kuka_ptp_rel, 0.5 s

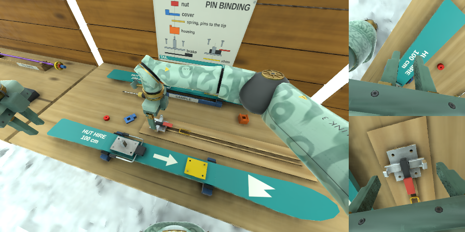R joints 93 -4 -92 67 -129 103 -34, 557 68 75, 0 -1 -100, 96 -29 0, 94. L joints 89 85 -70 122 135 -122 -5, 432 403 189, 1 1 -100, 99 10 1, 24. Torso joints 316. Base. Head 0 49. Camera 221 0 504, 62 0 -78, 0 -100 0

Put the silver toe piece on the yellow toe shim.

R: PTP_REL {A1 -0.22, A2 0.06, A3 -0.08, A4 0.17, A5 -0.16, A6 -0.11, A7 0.20}
